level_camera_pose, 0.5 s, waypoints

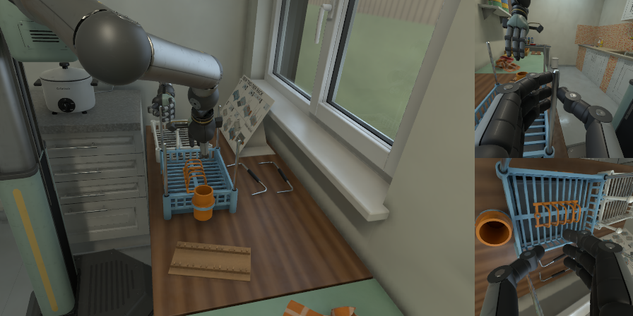R -79 452 854, -6 88 47, -29 -47 83, 25, tips 0 -23 145, 23 21 146, 0 20 146, -23 21 146. L -252 446 1097, 11 1 -99, -99 1 -11, 5, tips 0 12 145, 23 -10 146, 0 -10 146, -23 -10 147. Base. Camera 689, 4 49 87, 100 -8 0
R480613464494588547471453583025t500500500i500500500m500500500r500500500 L437612524511501401401501489005t500500500i500500500m500500500r500500500 B500500500

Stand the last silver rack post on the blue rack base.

R480613464494588547471453583026t500499500 L437612524511501401401501489009t500502501i500498500m500498500r500498500
